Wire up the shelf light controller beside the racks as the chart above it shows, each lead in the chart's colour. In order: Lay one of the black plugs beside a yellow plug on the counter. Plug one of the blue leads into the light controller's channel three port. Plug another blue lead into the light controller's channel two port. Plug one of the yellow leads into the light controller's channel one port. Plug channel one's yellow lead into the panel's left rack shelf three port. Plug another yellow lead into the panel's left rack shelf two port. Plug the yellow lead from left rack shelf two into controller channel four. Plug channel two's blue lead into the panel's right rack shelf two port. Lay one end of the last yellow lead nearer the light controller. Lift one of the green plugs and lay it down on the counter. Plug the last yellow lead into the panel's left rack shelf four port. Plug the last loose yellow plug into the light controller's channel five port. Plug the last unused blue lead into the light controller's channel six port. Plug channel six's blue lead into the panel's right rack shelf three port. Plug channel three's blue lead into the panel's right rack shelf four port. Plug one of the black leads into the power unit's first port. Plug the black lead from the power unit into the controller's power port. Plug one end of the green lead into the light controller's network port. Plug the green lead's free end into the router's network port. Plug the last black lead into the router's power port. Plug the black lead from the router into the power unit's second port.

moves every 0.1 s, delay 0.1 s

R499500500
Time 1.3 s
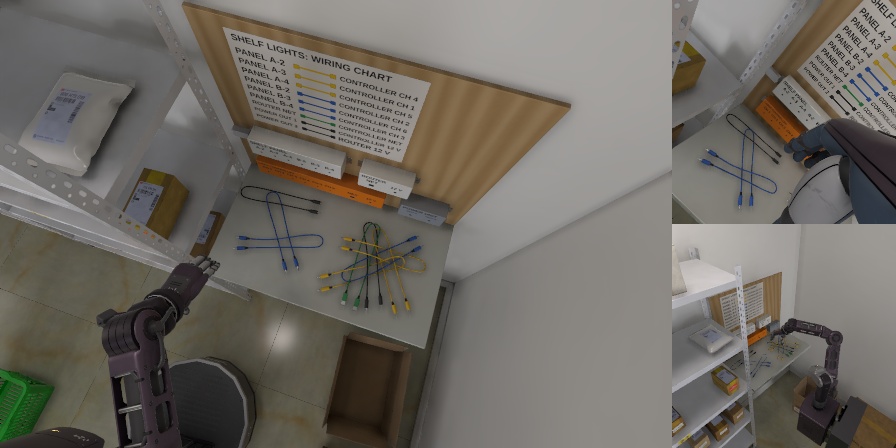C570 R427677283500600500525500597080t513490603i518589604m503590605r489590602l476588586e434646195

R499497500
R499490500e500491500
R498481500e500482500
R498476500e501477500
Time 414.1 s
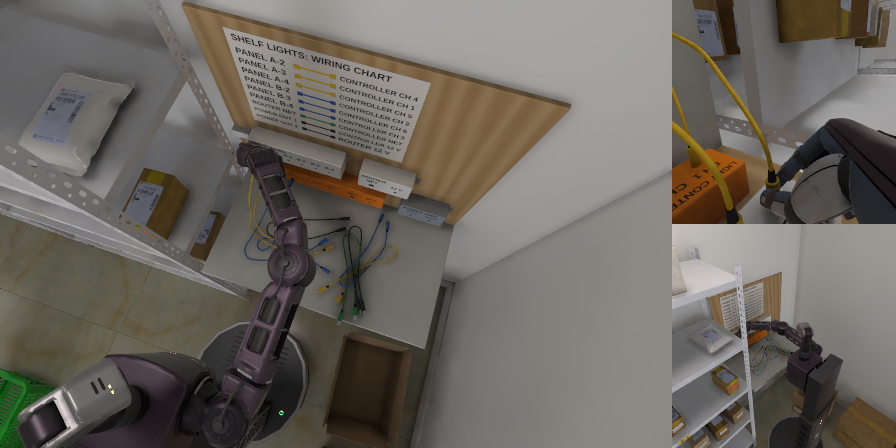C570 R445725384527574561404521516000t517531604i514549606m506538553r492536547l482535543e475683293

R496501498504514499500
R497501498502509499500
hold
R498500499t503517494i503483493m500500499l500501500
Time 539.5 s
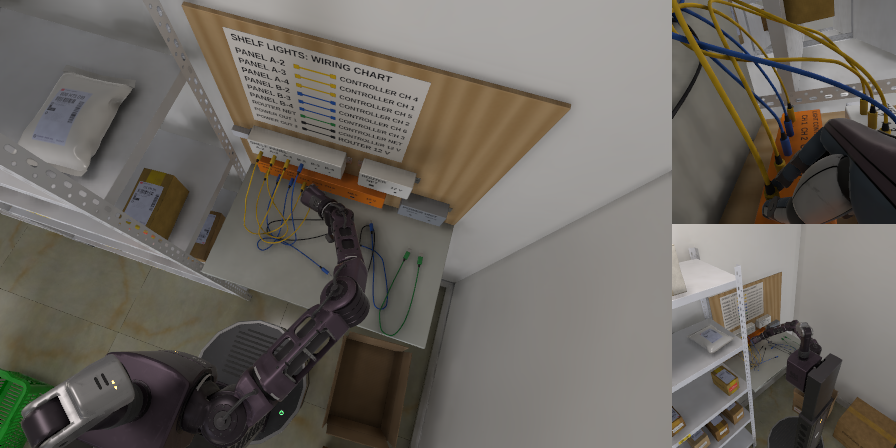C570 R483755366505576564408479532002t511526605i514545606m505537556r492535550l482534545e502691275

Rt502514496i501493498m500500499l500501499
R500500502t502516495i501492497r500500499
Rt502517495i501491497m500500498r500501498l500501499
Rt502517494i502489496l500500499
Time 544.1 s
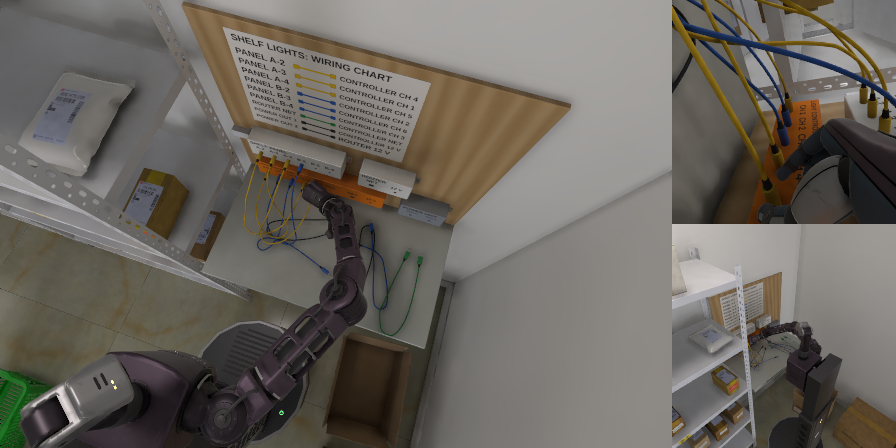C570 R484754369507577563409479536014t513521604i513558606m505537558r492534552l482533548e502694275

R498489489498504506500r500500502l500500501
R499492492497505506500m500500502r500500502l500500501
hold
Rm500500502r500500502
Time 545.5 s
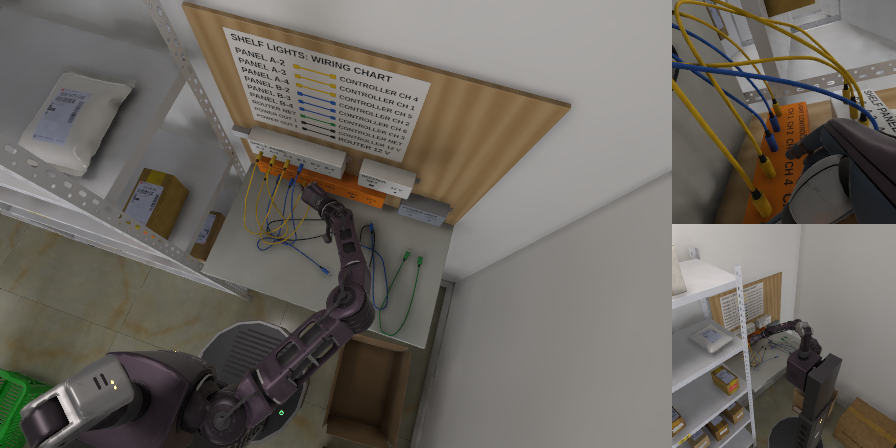C570 R484750365506579561413474542055t513493604i513587605m506537562r492534556l482533550e505690271

hold
hold
R501495492496508506500t500506501i500494502
R504491486493517512500t500511498i500488497
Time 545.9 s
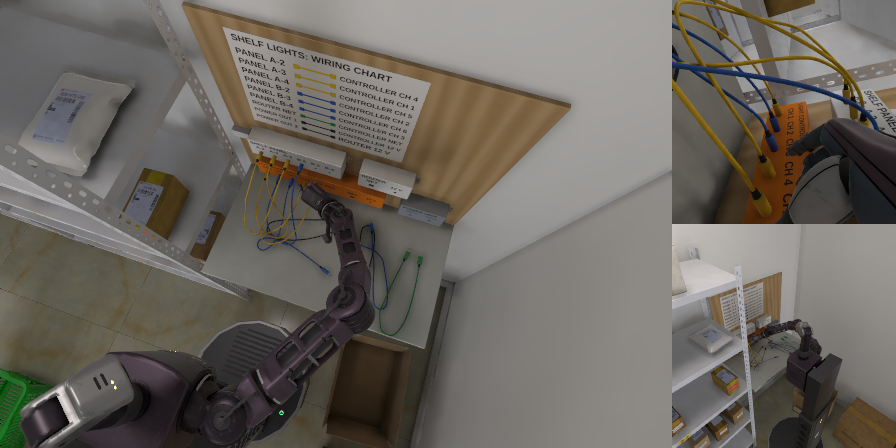C570 R483750365506579561413474542061t513489603i513589604m506537562r492534556l482533550e505690271

R509491482491523515500t500512494i500488495
R512494482490524514500t500513488i500489487
R514497484489523513500t500511489i500491489
R515500485490524513500t500512492i500490492
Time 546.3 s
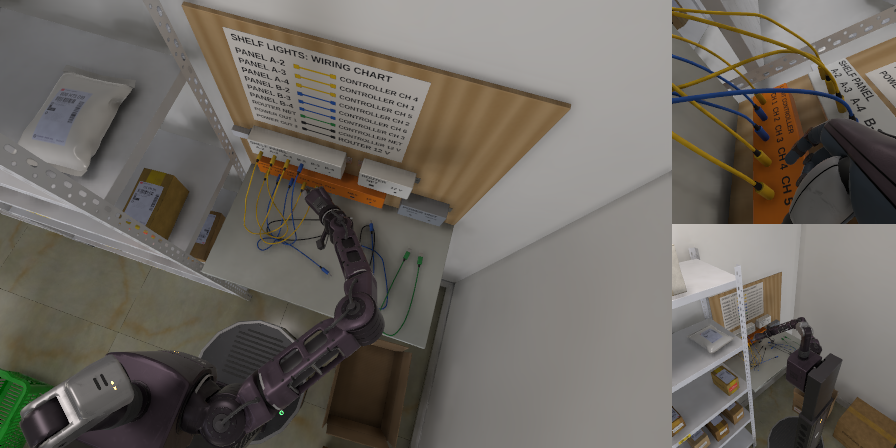C570 R487748358506586550433466566039t513504598i513574599m506537562r492534556l482533550e510685265

R518502486490525512500t501511496i501489497
R520504486490525511500i501490499
R521505487491525510500i501495500
R521507487491525509500t500501500i500496500
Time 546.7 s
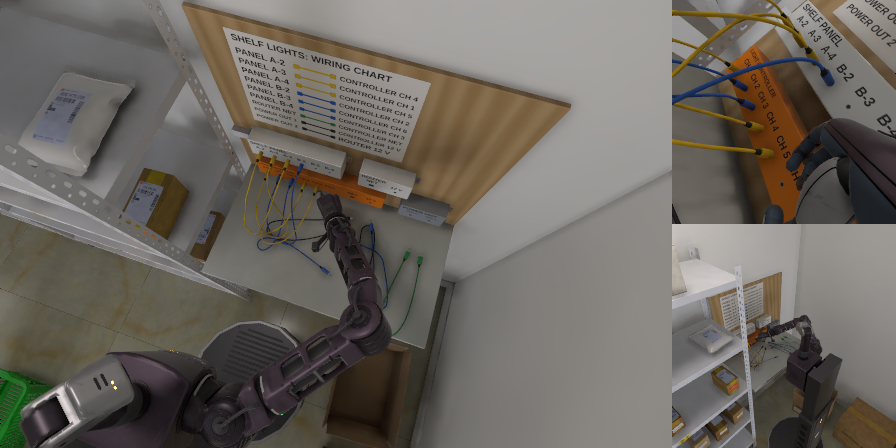C570 R494749352505593536466468588019t514517590i514561591m506537562r492534556l482533550e512681260

R522508488491526509500
R523510489492526508500t500501500i500498500e505506492
R523511489492527508500t500503500e507516491
R524512489492527507500t500503499i500496499r500500499e507520491
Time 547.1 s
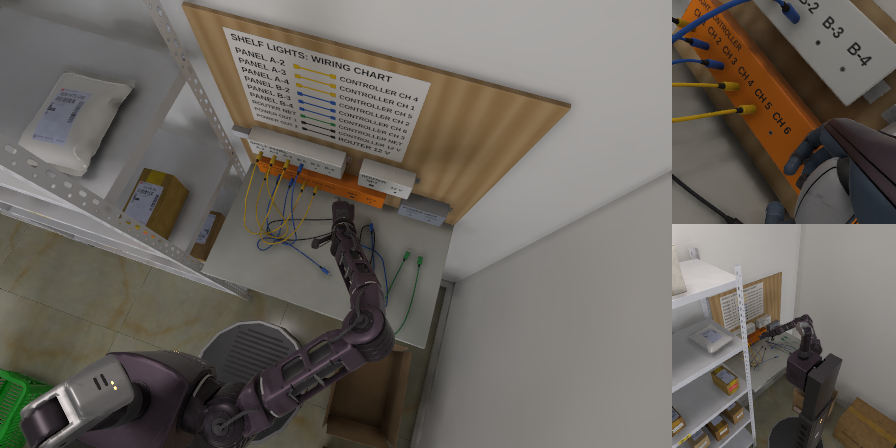C570 R503752347502597524503476597016t514518590i514557591m506537562r492534556l482533550e513681258

R524512490493528506500t500503500i500500501e505521494
R523513491493528505500t501503499i501496499e502517498
R522514492494528505500t501501501i500502501e499512503
R521514493494527504500e496508508
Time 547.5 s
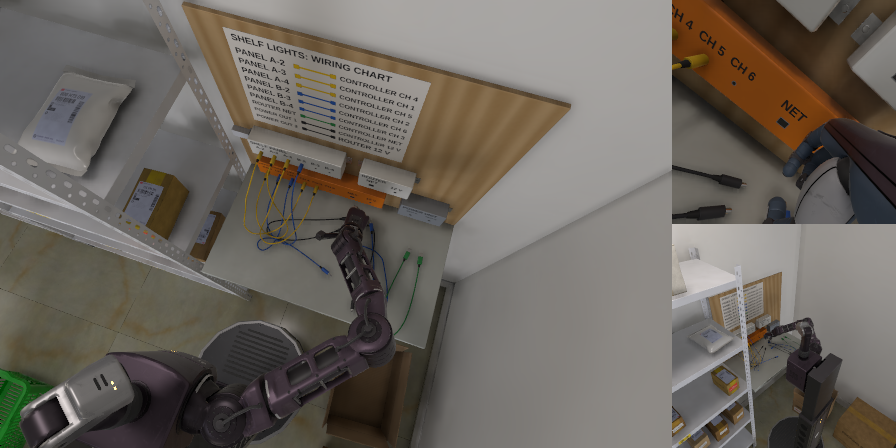C570 R513758342500599513541488590011t514522590i515555592m506537562r492534555l482533550e515688255

R520514493494528503500t500499501r500500501e495507511
R519514494495529503500e493505514
R517513495496529502500
R515513496496528501500
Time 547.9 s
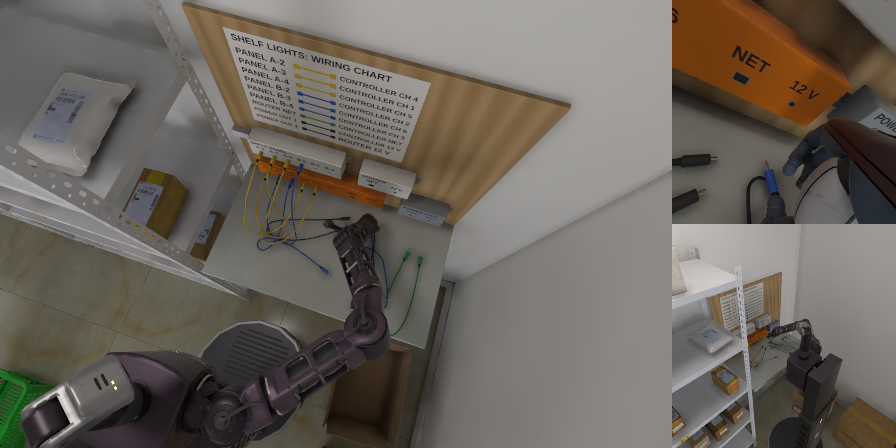C570 R522764339497600506573498568012t515522591i515557592m506537562r492534556l482533550e513691259

R513513496496529500500
R511513497497529499500
R508512499497529498500
R506511500498527498500
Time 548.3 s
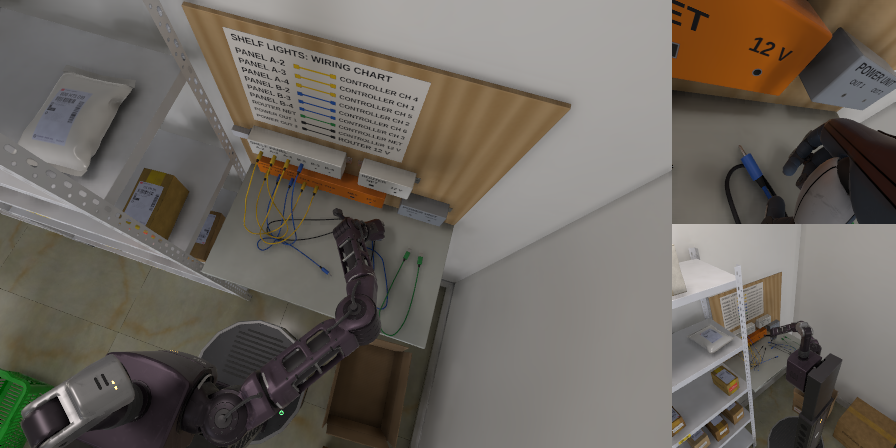C570 R527769338497600502594502534012t515522591i515557592m506537562r492534556l482533550e509695267

R502508500499522498500
R501505499499515498500e486505514
R500501499500508499500e491498511
R499499500
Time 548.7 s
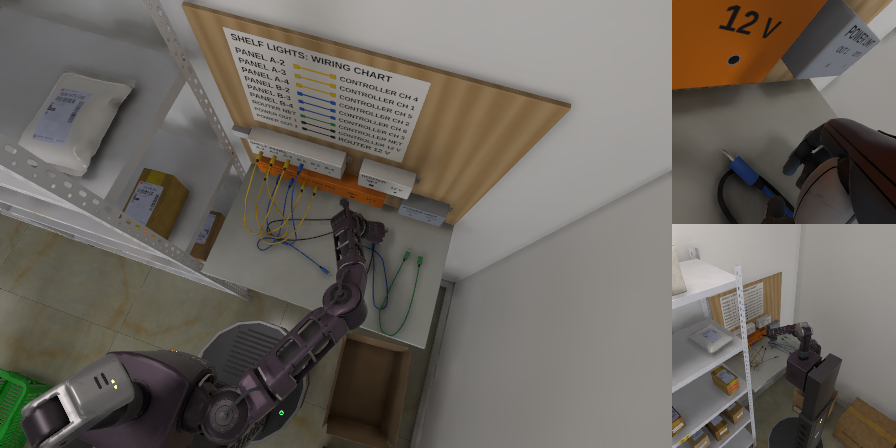C570 R529773338499600500600501504012t515522591i515557592m506537562r492534556l482533550e502700274

hold
hold
hold
R499502505t500502499i500498499r500500499
R500504511t500505498i501495498m500500499r500500498l500500499
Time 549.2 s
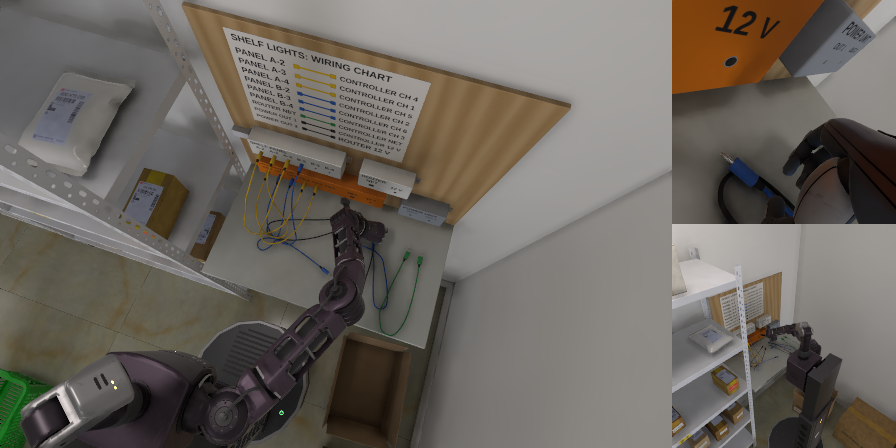C570 R529773338500600500600500501012t515522591i515557592m506537562r492534556l482533550e501699276

R499507514t500502499i500498499m500500501r499500500l500501500
R499508513500500499500t500505499i500496499m500500499r500500499l500500499
R499510507t500499501i500501501m500500501r500500501l500500501
R500510502i500501501
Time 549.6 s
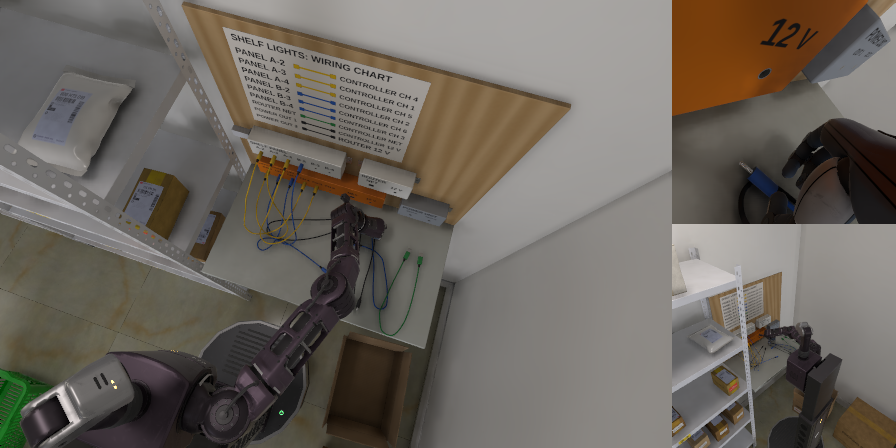C570 R530776343500600500600500501007t515525589i515554591m506537562r492534555l482533550e495704280

R500508500
R499505500
R498502500
hold
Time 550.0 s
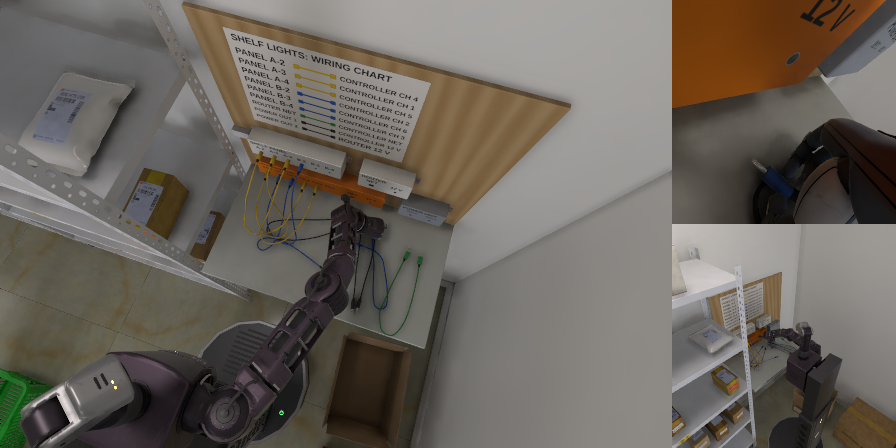C570 R530780343500600500600500501008t515524590i515554592m506537562r492534556l482533550e492707282

hold
hold
hold
Rt500505500i500495500
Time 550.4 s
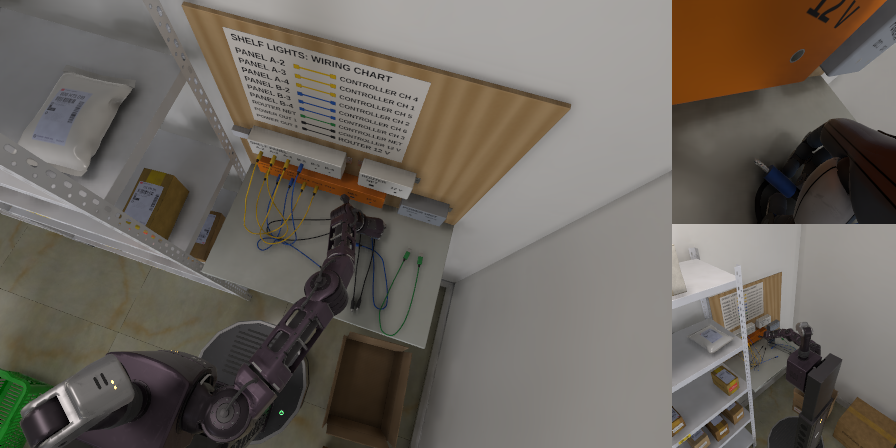C570 R530780344500600500600500501008t515524590i515554592m506537562r492534556l482533550e492708282

hold
Ri500495500
Ri501495500
Rt500498499i500498499
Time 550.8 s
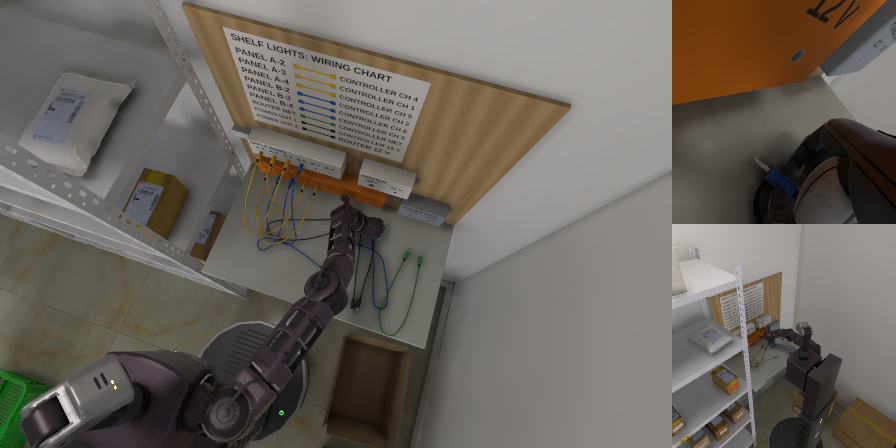C570 R530780344500600500600500501002t515528591i515550592m506537562r492534556l482533550e492708282

R499499499t500502498i501495497m500500498r500500498l500500498
Rt501504498i501495497m500500497
Rr500500497l501500498
Rm500500497l501500498
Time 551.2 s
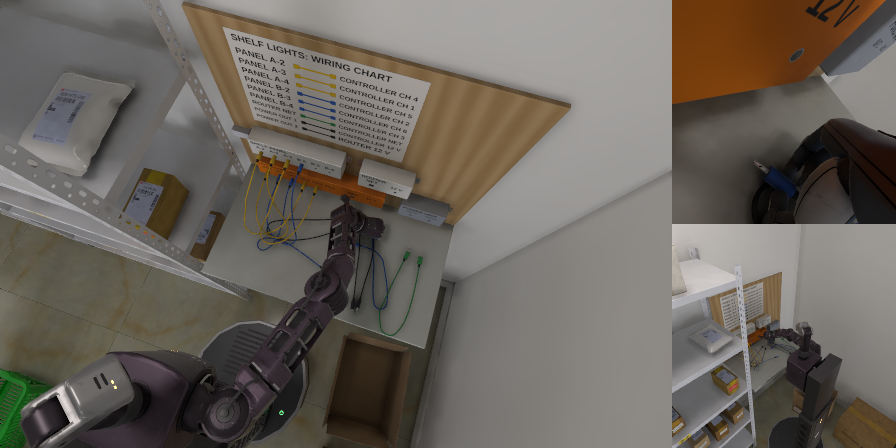C570 R530780343500600500600500501002t515528590i516548591m506537560r492534554l482533549e492708282

R499498499m500500497r500500498
Rr500500498l500500498
Rm500500497r500500498l500500498
hold
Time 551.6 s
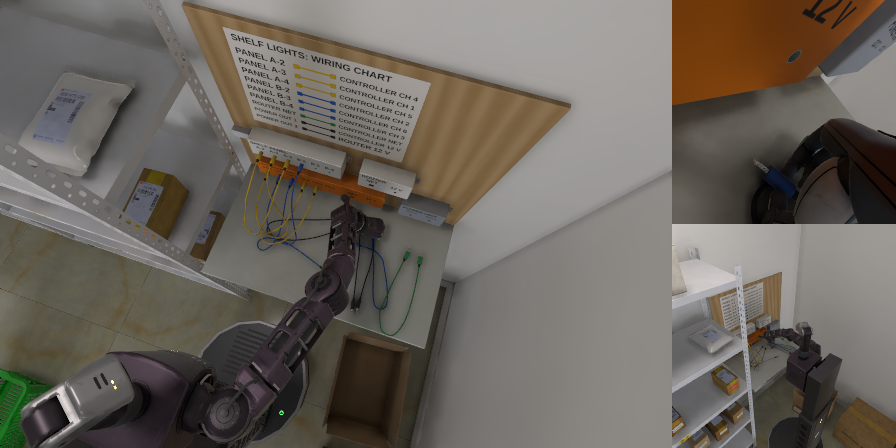C570 R530780343500600500600500501002t515528590i516548591m506537557r492534551l482533546e493707282

Rm500500498r500501498l500501498
hold
R498498500
R498496500
R499493500m500501499r499501499l500501499
R499489500501496502500
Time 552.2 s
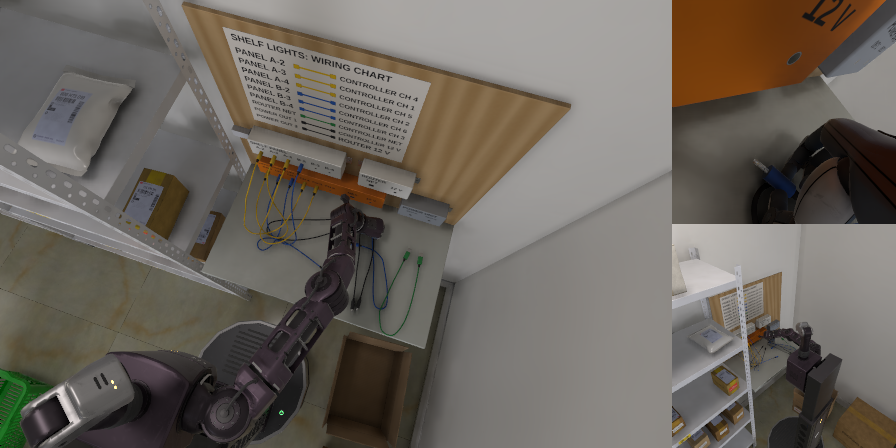C570 R530779344500600500600500501002t515528590i516548591m506537555r492534549l482534544e493707282

R499483502504492505500
R498465503511490510500
R498445504519492514500
R499432503523497516500e540462457
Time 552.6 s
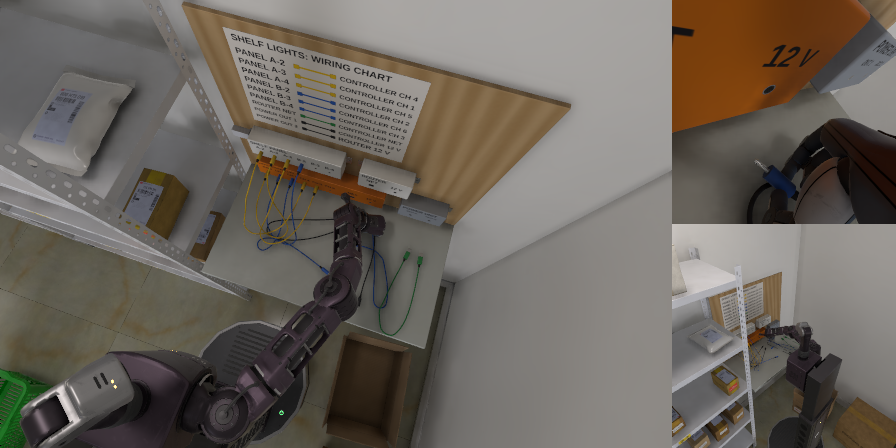C570 R529772345494600506599506510002t515528590i516548591m506538554r491535548l482535543e500701277

R500431500524502516500e531468459
R502432496524505516500e527475456
R504432490524507516500e525482452
R506434484523508516500e521485451
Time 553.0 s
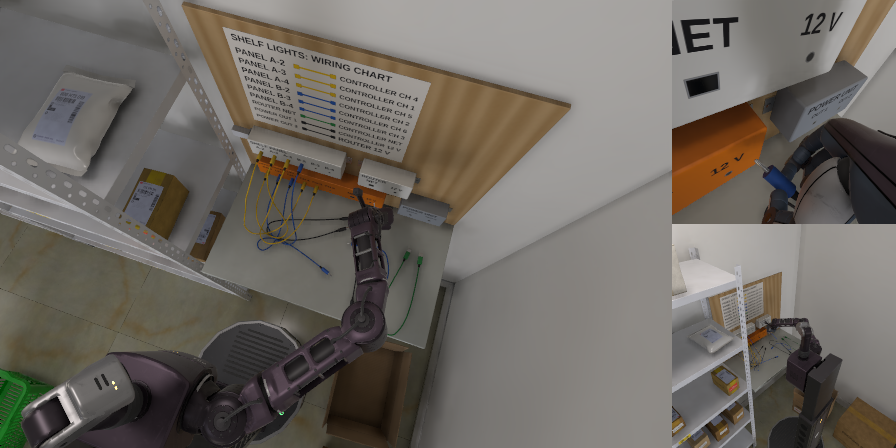C570 R529745346474589538597522515002t515528590i516548591m506538554r491535548l482535543e513688259

R507434479523509515500
R506435478522510515500
R505435477521510514500
R504436478517511512500
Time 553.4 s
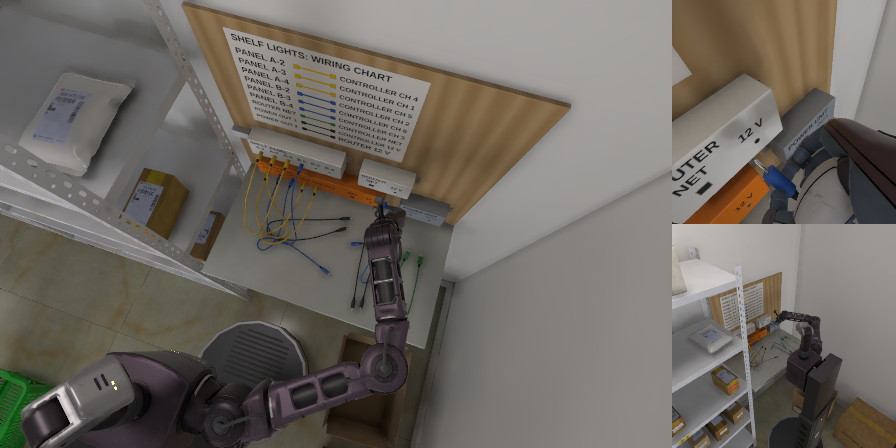C570 R532719340465566567592536512002t515528590i516548591m506538554r491535548l482535543e520683240

R502433479514511508500
R498415478514509500500e500483477
R494395475516507491500e498478481
R492375475520507485500e495472490
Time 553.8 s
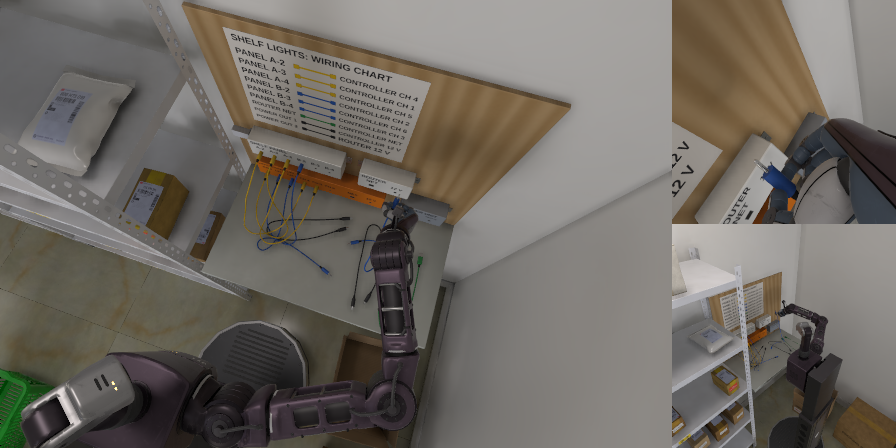C570 R533690332470546584590543508002t515528590i516548591m506538554r491535548l482535543e521679228

R491363478524508484500e491465502
R492354483527509485500e486458513
R492361487528509487500e482455519
R493394492523507491500e483464518
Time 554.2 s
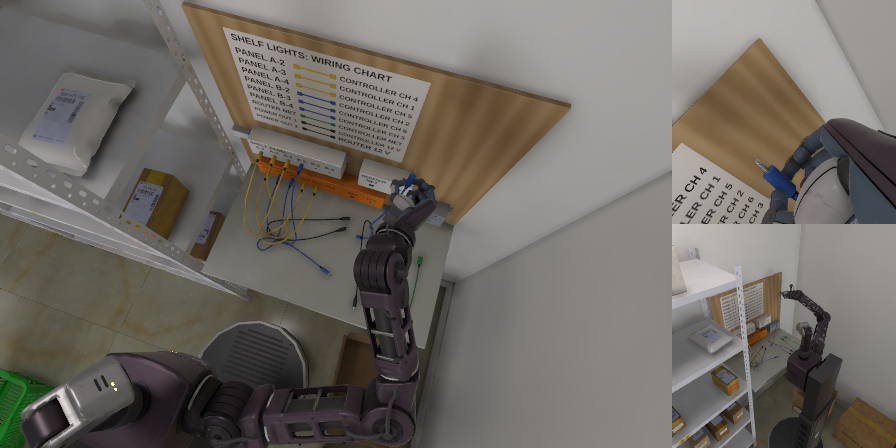C570 R531636323487522597597521508002t515528590i516548591m506538554r491535548l482535543e518666228

R495431495516505494500e487476512
R498468498
R500489500503501499500
hold
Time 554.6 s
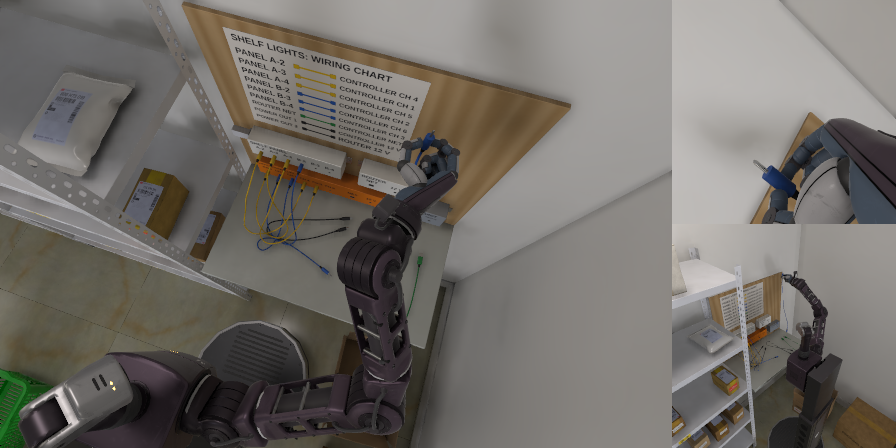C570 R530605320495501600599510505002t515528590i516548591m506538554r491535548l482535543e513655233

hold
hold
R497500500
hold
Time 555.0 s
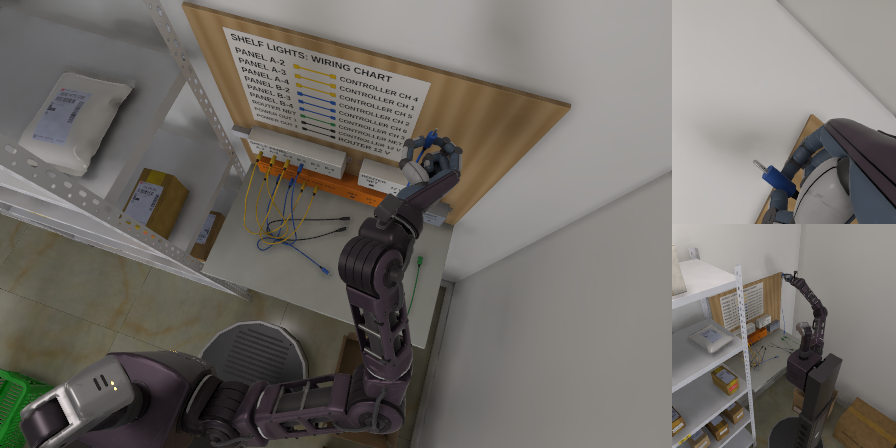C570 R530604321495500600599510505002t515528590i516548591m506538554r491535548l482535543e512654233

hold
hold
hold
hold
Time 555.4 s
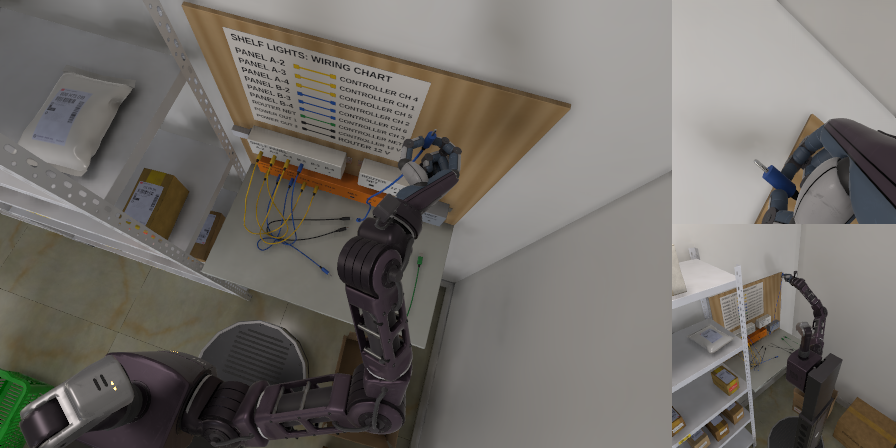C570 R530604321495500600599510505002t515528590i516548591m506538554r491535548l482535543e513655233

hold
hold
hold
hold
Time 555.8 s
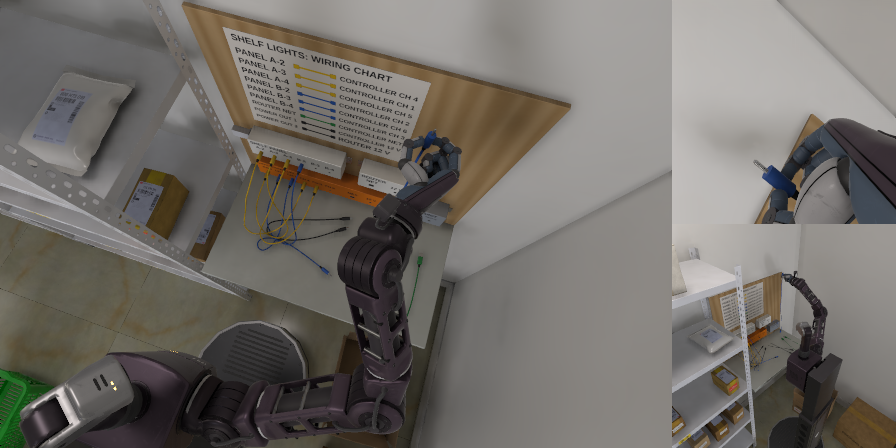C570 R530604321495500600599510505002t515528590i516548591m506538554r491535548l482535543e513655233

hold
hold
hold
hold
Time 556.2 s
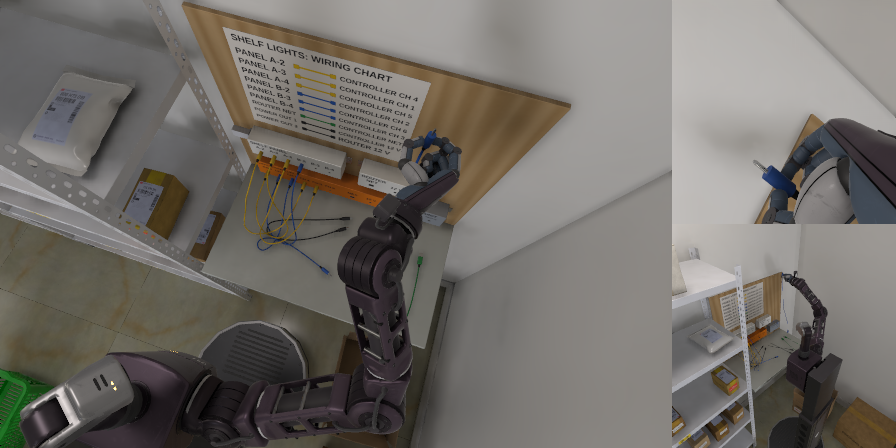C570 R530604321495500600599510505002t515528590i516548591m506538554r491535548l482535543e513655233

hold
hold
hold
hold
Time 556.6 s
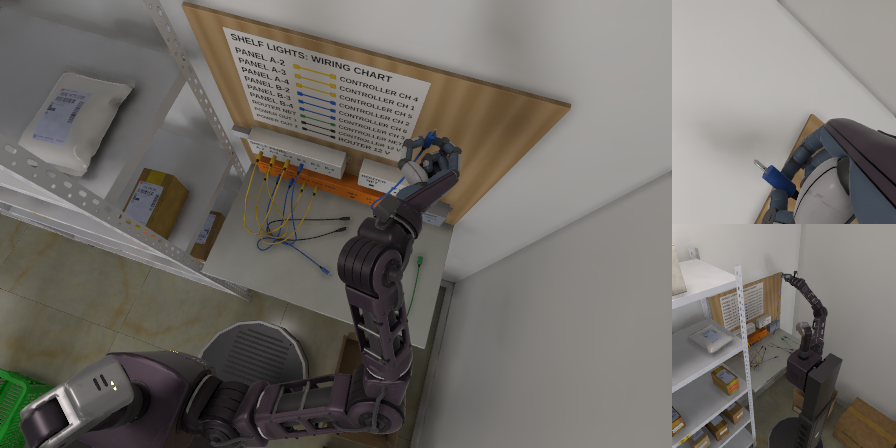C570 R530604321495500600599510505002t515528590i516548591m506538554r491535548l482535543e513655233

hold
hold
hold
hold
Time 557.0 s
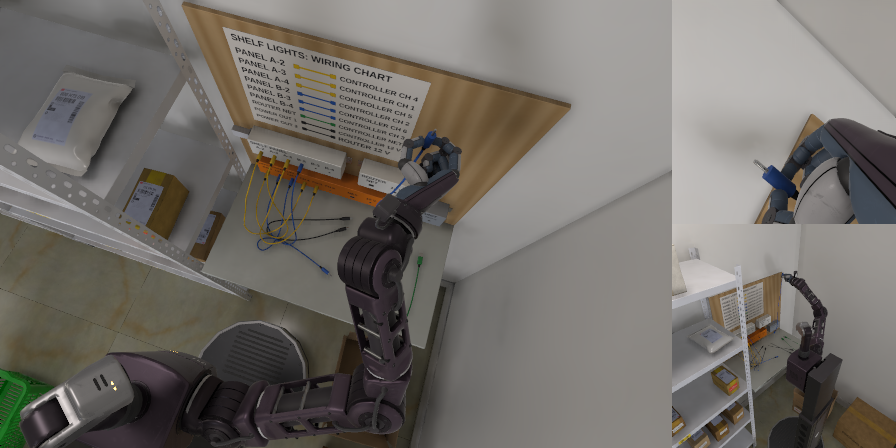C570 R530604321495500600599510505002t515528590i516548591m506538554r491535548l482535543e513655233

hold
hold
hold
hold
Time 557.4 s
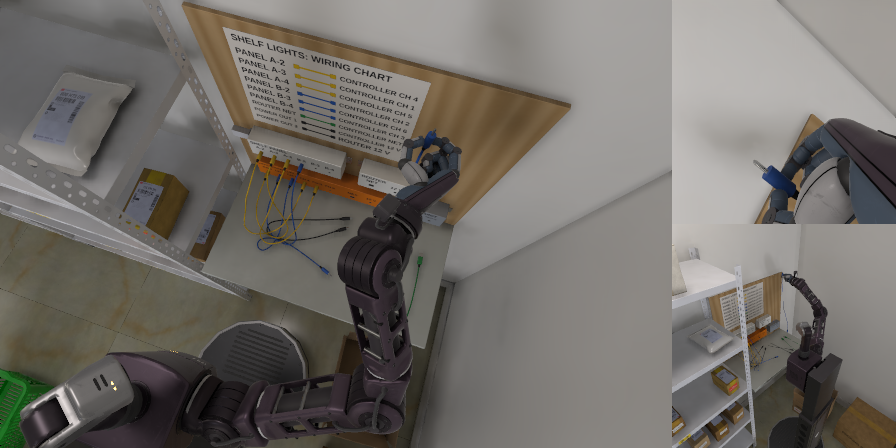C570 R530604321495500600599510505002t515528590i516548591m506538554r491535548l482535543e513655233

hold
hold
hold
hold
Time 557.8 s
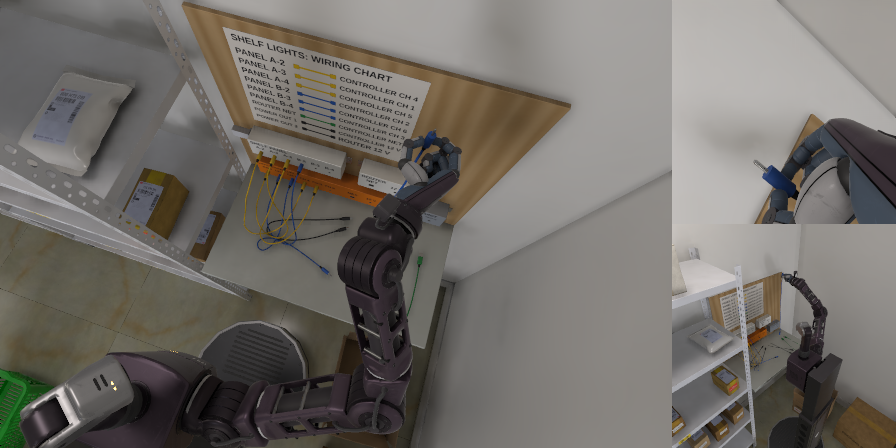C570 R530604321495500600599510505002t515528590i516548591m506538554r491535548l482535543e513655233

hold
hold
hold
hold
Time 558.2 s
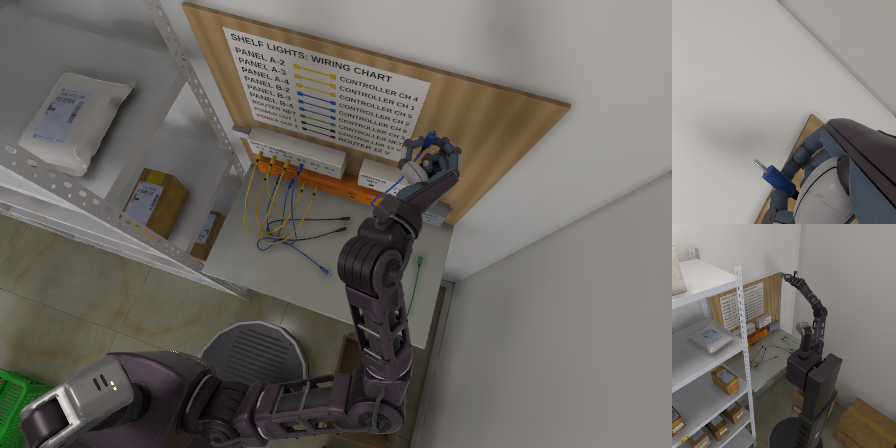C570 R530604321495500600599510505002t515528590i516548591m506538554r491535548l482535543e513655233

hold
hold
hold
hold
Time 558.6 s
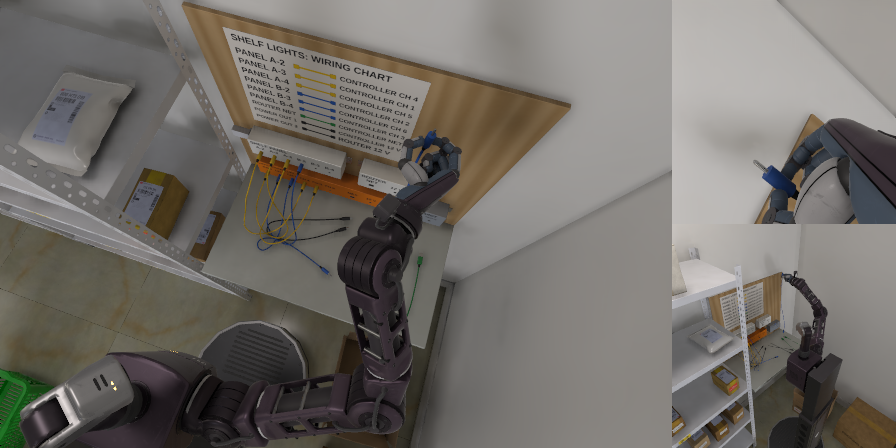C570 R530604321495500600599510505002t515528590i516548591m506538554r491535548l482535543e513655233

hold
hold
hold
hold
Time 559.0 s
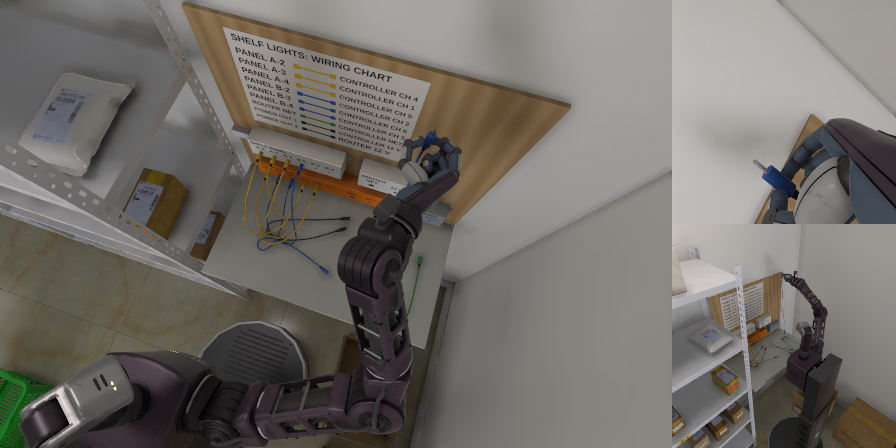C570 R530604321495500600599510505002t515528590i516548591m506538554r491535548l482535543e513655233

hold
hold
hold
hold
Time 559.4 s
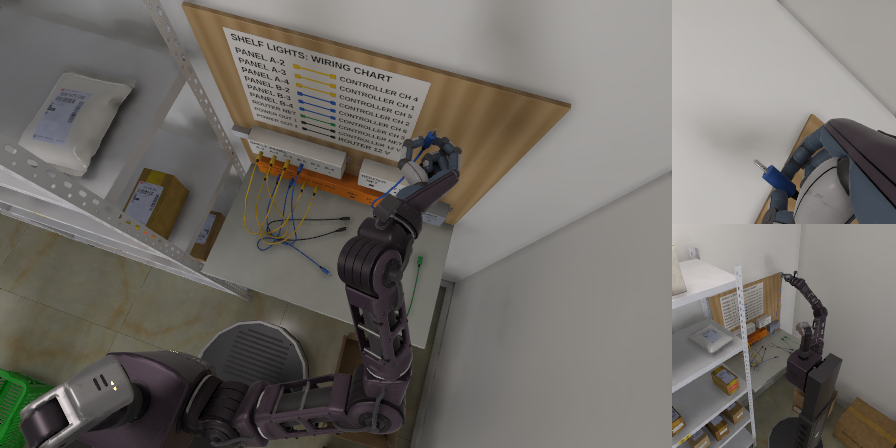C570 R530604321495500600599510505002t515528590i516548591m506538554r491535548l482535543e513655233

hold
hold
hold
hold
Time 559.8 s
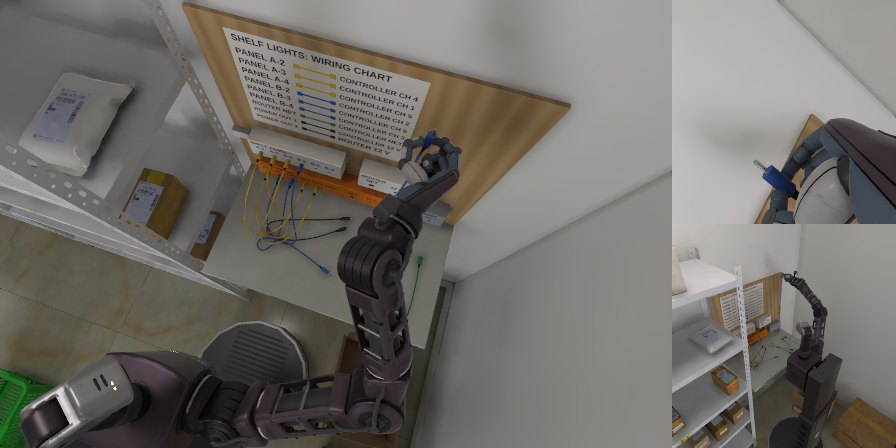C570 R530604321495500600599510505002t515528590i516548591m506538554r491535548l482535543e513655233

hold
hold
hold
hold
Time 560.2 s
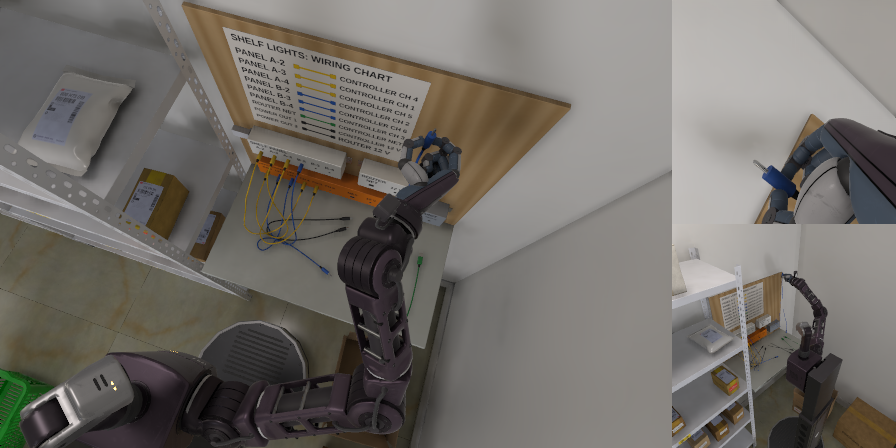C570 R530604321495500600599510505002t515528590i516548591m506538554r491535548l482535543e513655233

hold
hold
hold
hold
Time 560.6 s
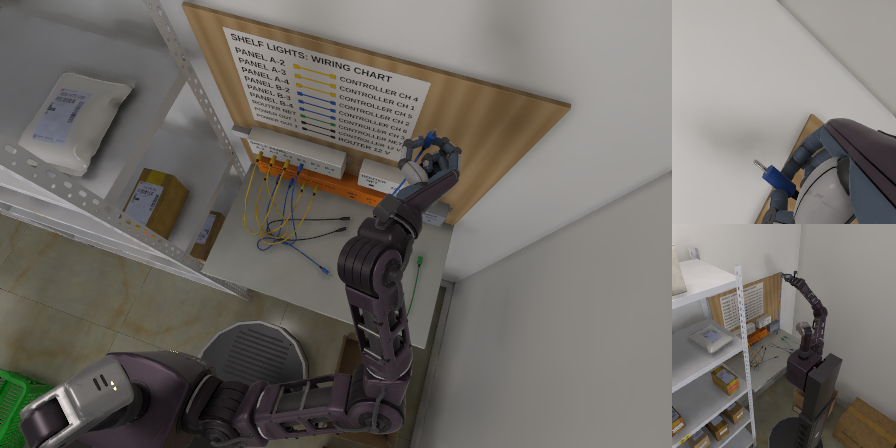C570 R530604321495500600599510505002t515528590i516548591m506538554r491535548l482535543e513655233

hold
hold
hold
hold
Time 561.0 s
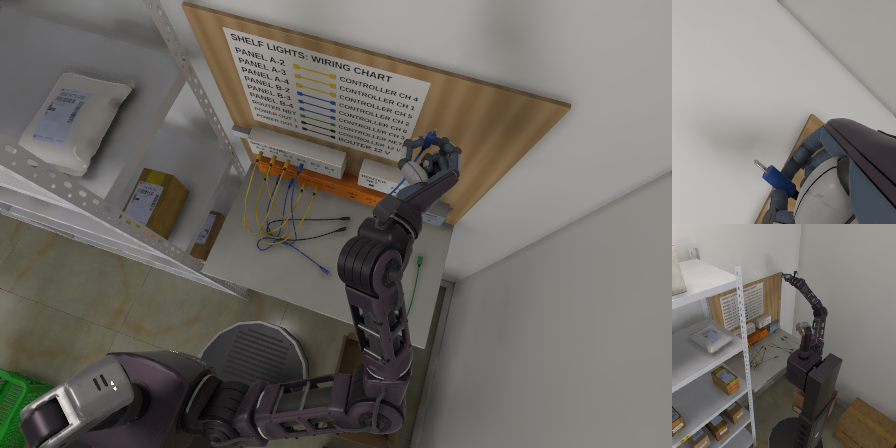C570 R530604321495500600599510505002t515528590i516548591m506538554r491535548l482535543e513655233

hold
hold
hold
hold
